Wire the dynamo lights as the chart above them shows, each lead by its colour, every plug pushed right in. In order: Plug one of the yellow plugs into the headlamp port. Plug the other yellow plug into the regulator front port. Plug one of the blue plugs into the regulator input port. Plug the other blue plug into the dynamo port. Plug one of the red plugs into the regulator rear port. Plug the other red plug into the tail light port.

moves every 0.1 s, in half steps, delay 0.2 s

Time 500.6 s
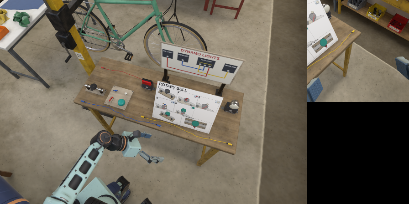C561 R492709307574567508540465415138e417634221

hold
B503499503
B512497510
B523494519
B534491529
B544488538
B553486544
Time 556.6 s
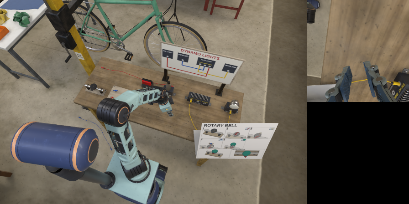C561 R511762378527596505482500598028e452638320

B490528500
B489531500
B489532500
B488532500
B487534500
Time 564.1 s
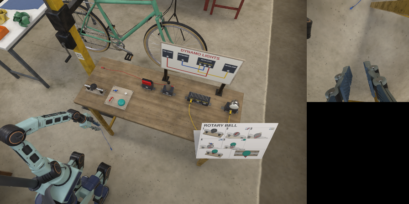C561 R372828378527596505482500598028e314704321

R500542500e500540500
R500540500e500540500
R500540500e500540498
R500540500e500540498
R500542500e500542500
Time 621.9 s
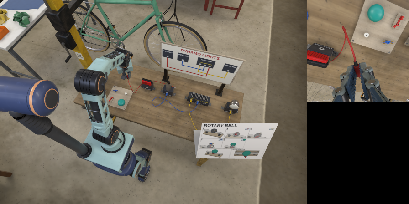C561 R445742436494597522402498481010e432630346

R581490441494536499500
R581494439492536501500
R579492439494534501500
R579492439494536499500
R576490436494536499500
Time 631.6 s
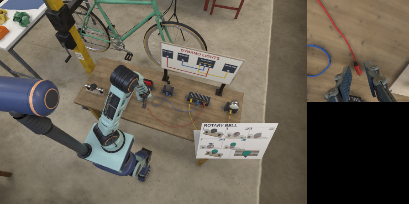C561 R467787417492595529404500471028e462642359

R500522516502494502500
R500520514500496500500
R499516510
R499512506
R499508504
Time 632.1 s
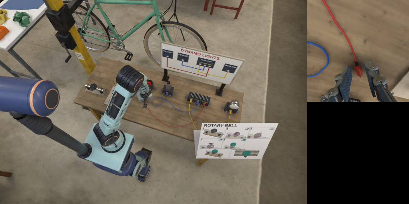C561 R467792420490595530405500468028e467646363

R498502502
hold
R498502502500500500472
hold
hold
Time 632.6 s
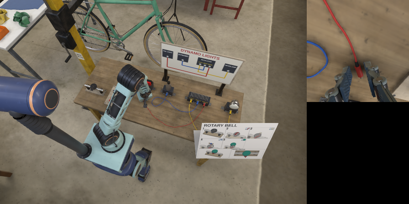C561 R467793420490595529405500468028e467647364

hold
hold
hold
R500498500
R500488500
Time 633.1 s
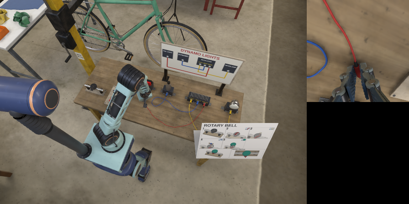C561 R467793421490595529405500468010e467647364

R500476500
R500464498e462474487
R500458498e456472484
R500464500e464478486
R500476500e477486491
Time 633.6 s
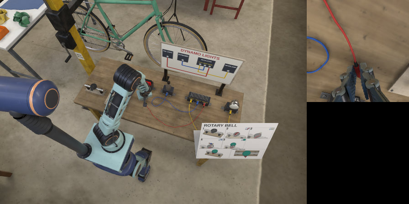C561 R467787421490595530405500468010e460642361

Re489494495
R500498500
hold
hold
R499498506500514500500
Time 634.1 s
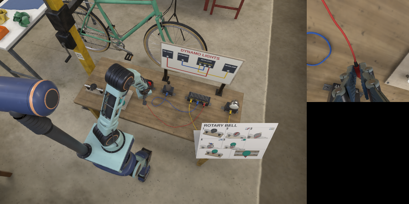C561 R467783421490595529405500468010e457640360

R495498511500528500500
R492498513500538500500
R492498515500542500500
R494496517500544500500
R494498515500544500500
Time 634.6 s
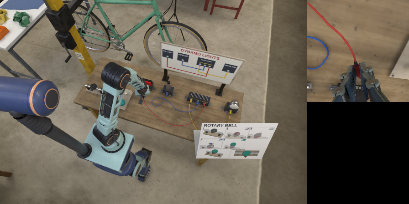C561 R466783423498595531400500493010e451639362

R494500515500542498500
R496500519500542498500
R502506528500530500500
R505512538500516500500
R509514537500508500500
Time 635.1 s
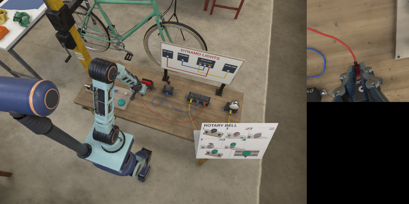C561 R464783429509595530405500530010e438639370

R508512529
R506506515
hold
hold
R500500500
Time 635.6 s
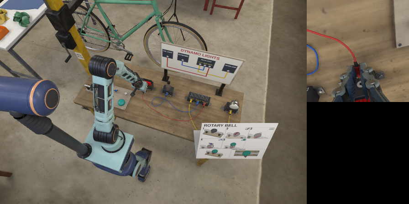C561 R466785435510595529406500534010e437643376

R500500502
R507500509498500500500
R512500517
R510504517498500500500
R506504513
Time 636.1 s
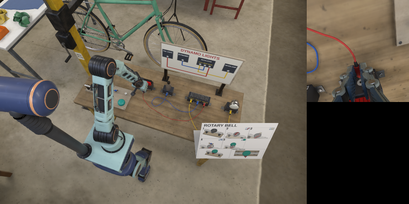C561 R468785437510595528406500534010e436644378

R504504512
R506504513
R506500513
R504494518
R508494527e486508514
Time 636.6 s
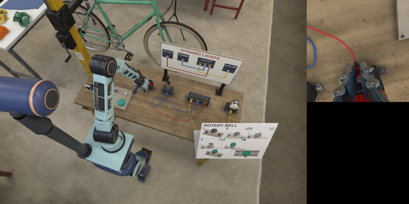C561 R469786440510596527406500534010e436646380

R511492537e486510516
R511492535e497506508
R507494525e504500499
R504496518e511496493
R503496510e513492488
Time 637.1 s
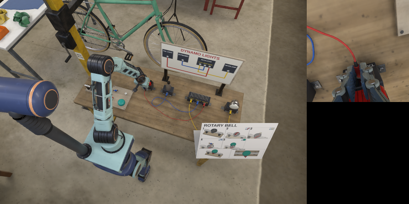C561 R470786442509596525406500534010e432647384

R501496508e509494493
Re505498495
hold
hold
R501498504502498500517
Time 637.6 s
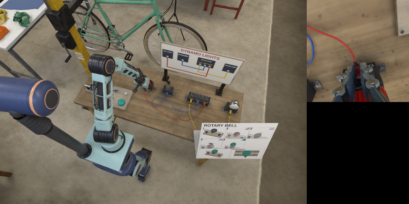C561 R470786442510596527406500534010e434647382

R500496500
R499478490
R500454484500502500500
R511436474499506496500
R527428462499510492500
